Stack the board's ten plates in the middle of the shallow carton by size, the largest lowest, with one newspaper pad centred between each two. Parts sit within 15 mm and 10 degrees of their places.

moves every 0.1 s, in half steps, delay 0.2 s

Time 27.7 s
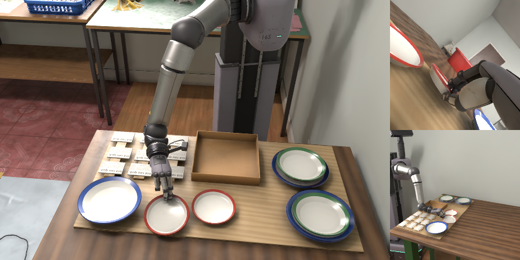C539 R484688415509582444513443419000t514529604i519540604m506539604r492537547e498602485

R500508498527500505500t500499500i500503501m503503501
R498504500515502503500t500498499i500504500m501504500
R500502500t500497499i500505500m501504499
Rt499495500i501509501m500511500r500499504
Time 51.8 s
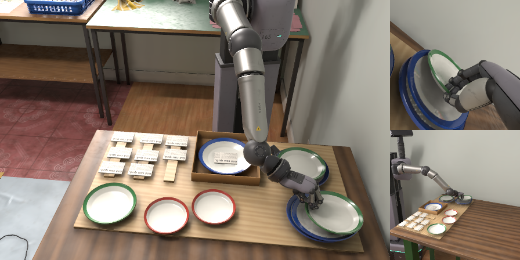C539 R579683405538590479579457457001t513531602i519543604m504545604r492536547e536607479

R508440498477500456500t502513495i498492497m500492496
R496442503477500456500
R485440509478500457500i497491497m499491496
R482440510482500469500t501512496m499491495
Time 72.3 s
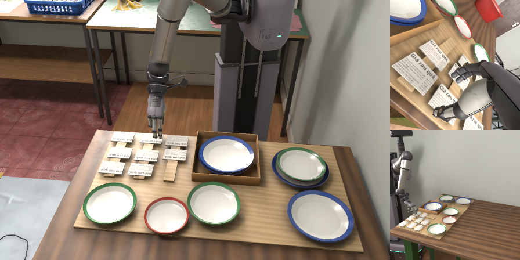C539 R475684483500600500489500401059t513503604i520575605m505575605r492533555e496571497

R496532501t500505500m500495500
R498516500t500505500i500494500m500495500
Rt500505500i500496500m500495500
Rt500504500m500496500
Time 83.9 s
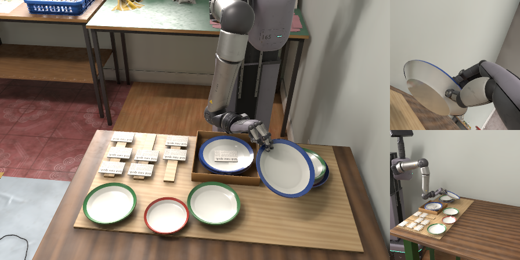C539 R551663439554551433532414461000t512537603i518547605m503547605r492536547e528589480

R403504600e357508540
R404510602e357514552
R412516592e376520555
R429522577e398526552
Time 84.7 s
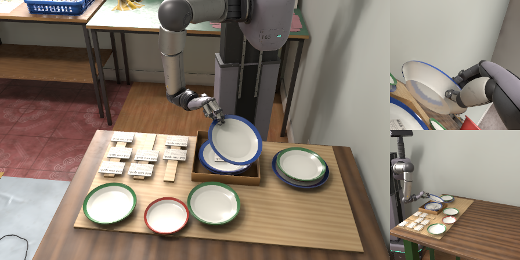C539 R521665469554550432531413461000t511536603i518546605m504546605r492536547e488592492

R500502502
hold
R500504500
R500516500e485518509
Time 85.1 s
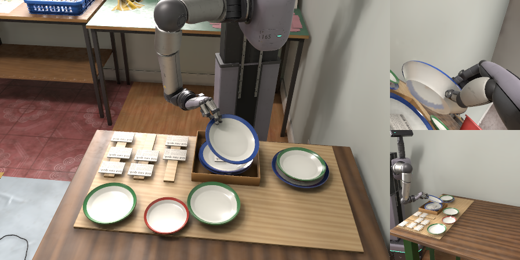C539 R520665470554550433531414461000t511536603i518546605m504546605r492536547e486592494

R498532498e467528521
R498542498e457536529
R496544501500500502500e459540530
R497546505510500510500t501516493m501487491e479520516
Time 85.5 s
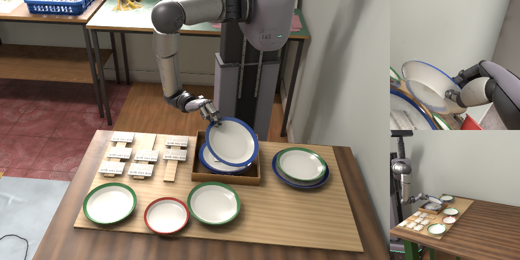C539 R520668470554550433531413461000t511536603i518546605m504546605r492536547e484594495

R493548507524500520500e502498500
R493544507534500526500e520472486
R495538507539500531500t501513495i499490496m503489494
R497532505539500533500t501505498i500497499m502496498
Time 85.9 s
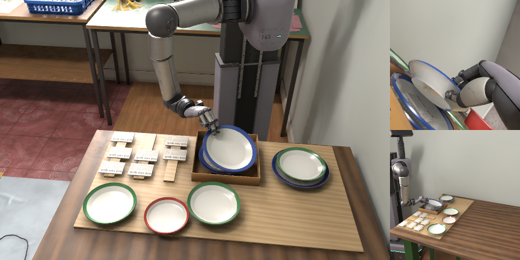C539 R519676471551559437537419454000t510535603i518545605m501545604r492536547e480598498

R498524502537500532500t500500499i500502500m500502501
R498514502527500521500t500500499i500503500m499503501
R500508502t500499499i500504500m499505500
R500504502505500505500t500498499i500505500m499505500
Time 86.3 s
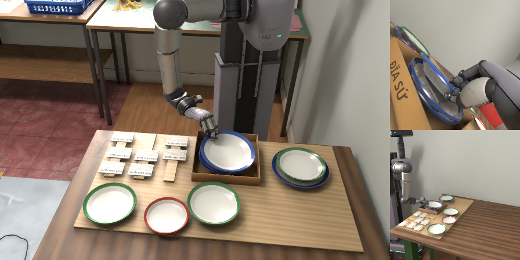C539 R518682472539579452550438439001t511532604i518546605m502546605r492536547e486591494

Rt501494500i501505500m501505500r500499504
Rt502493501i501504500r500498505
Rt502494501i502502500m503502500r500498506
Rt502496501m502501501r500499504
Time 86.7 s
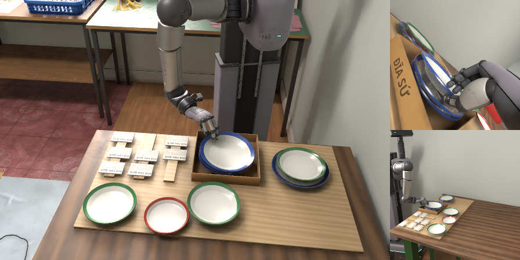C539 R517683472536582455551443436012t511527604i518552605m502552605r492535549e489589493

Ri501501500m502501500r500500503
R504502499r500500502
Rt501500500m501500500
hold
R502502502
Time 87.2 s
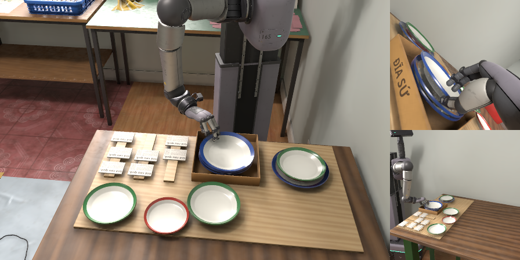C539 R518683472536582455552443436018t513523605i520553605m504553605r492534555e489588493

Rt501501500
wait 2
R491502508t501502500
R483502516t500502500
R478506525
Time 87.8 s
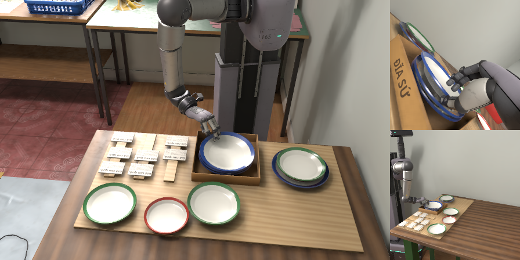C539 R518683472536582455552443436018t513523605i520554605m505553605r492534555e489588493

R479506527
R483490520
R490474512502502502500t499495500i500504500m500505500
R492468502507512505500t499487500i500512500m500513500
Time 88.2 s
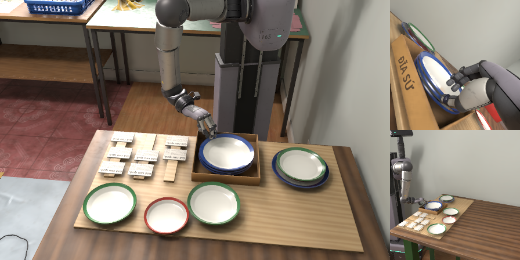C539 R515683475536582455551443436016t513525605i520554605m505553605r492534555e487589494

R490474492514524511500t499480500i500519500m500519500
R482482483521534514500t500484500
R473488477525538515500
R468492472527540515500m500503500
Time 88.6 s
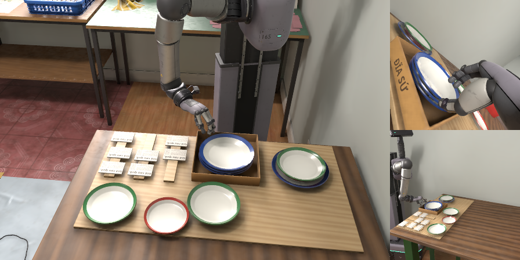C539 R513679476532584456549446432038t512515605i520565605m505565605r492534555e489583494

R466498470527540513500
R465502468527538511500
R465508468529538511500
R465512468528538509500
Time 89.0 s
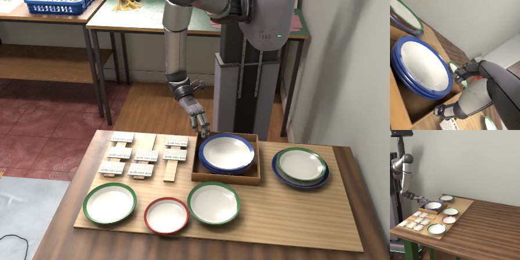C539 R507677472515592465536462415056t513505605i520573605m505573605r492534555e496574495

R466516470530540506500
R468520470529540505500
R470522471529540505500
R475522476529538503500
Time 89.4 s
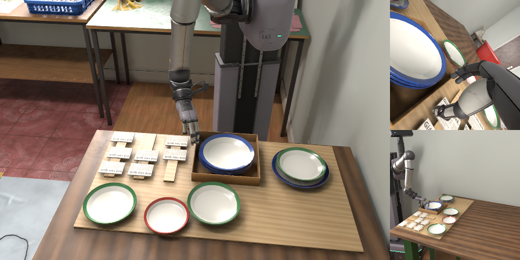C539 R501679467504598479517478404056t513505605i520573605m505573605r492534555e502569495

R482520483529536501500
R490514490520526500500
hold
hold
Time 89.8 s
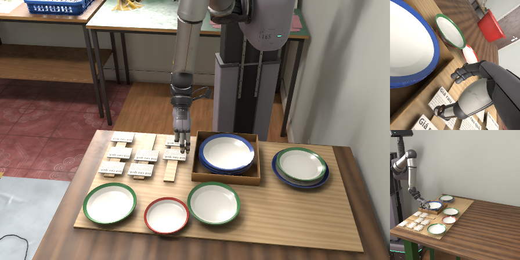C539 R496683463500600495495495400056t513505605i520573605m505573605r492534555e507568493

hold
hold
R500524500
R500546500
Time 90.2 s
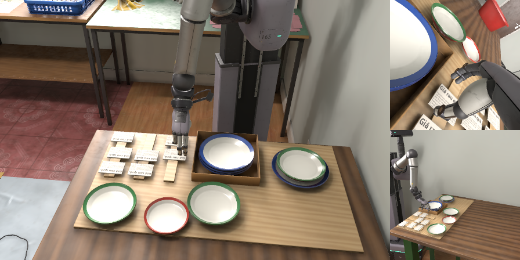C539 R495683463500600500489500401056t513505605i520573605m505573605r492534555e509568493

R498556500
R494550501t500504500i500495500m500496500
Rt500505500i500494500m500495500
Ri500494500m500495500
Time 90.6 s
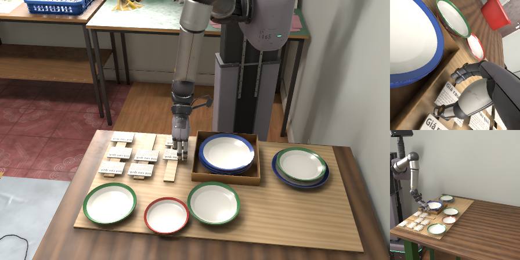C539 R495690463500600500489500401056t513505605i520573605m505573605r492534555e508573490

R500506500t500504500m500496500
Rt500502500i500499500m500499500
Rt500503500r500500498
Rt500504500i500498500m500499500
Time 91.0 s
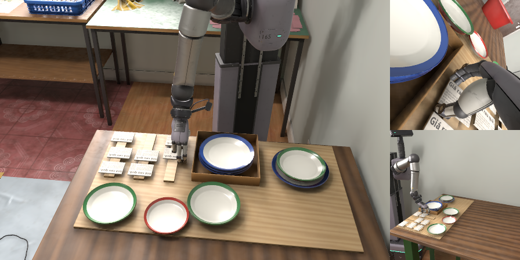C539 R494692463500600500489500401048t513508605i520568605m505569605r492534555e507576488

Rr500500498
Rr500501498
R502496500
R500488500
R500472500
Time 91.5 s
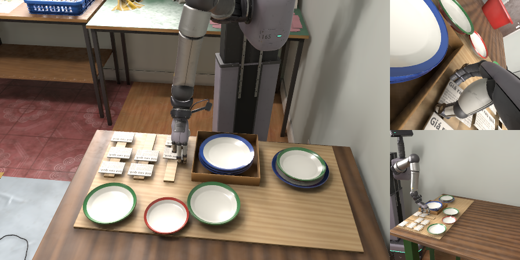C539 R494693463500600500489500401048t513508605i520568605m505569605r492534553e507577488

R500456502
R510444500
R524442499500500498500
R550444494499500496500
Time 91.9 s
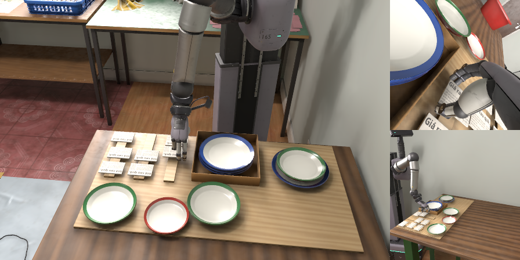C539 R494689463500600500489500401048t513508605i520568605m505569606r492535552e508573490

R578448493499500494500
R604454488499500494500
R620466487499500494500
R626482488501500494500
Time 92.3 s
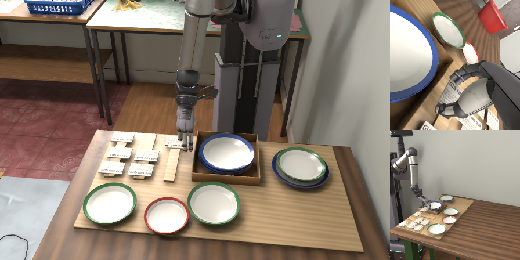C539 R501679462502600499489500401048t513508605i520568605m505569606r492535552e513563495

R628498487501500494500
R616512490501500494500
R596522492499498494500
R564522496499498494500
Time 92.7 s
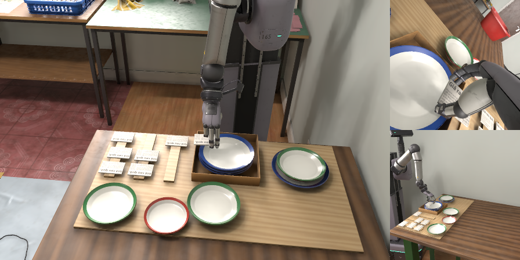C539 R521674460505600499489500401048t513508605i520568605m505569606r492535552e528559496

R534514497
hold
hold
hold
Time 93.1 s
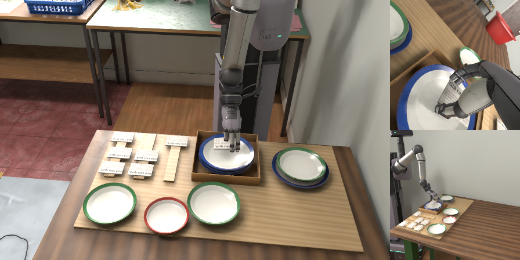C539 R534677459508600499490500401048t513508605i520568605m505569606r492535552e538562495

hold
hold
hold
R498502500
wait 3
